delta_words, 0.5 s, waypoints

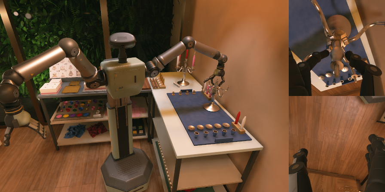R -546 553 599, 0 100 0, 89 0 45, 126, tips 0 -75 145, 23 74 147, 0 74 147, -23 74 147. L 662 644 1413, -2 100 -1, 90 1 -43, 34, tips 0 27 145, 23 -101 131, 0 -24 146, -23 -102 129. Base. Camera 914, 0 48 88, 100 -1 0

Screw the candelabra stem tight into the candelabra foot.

R right 0 tipaway 0 L down 1 near 2 tipaway 1 ccw 60 close 1t500500500i500497497m500500500r500500500 B500500500
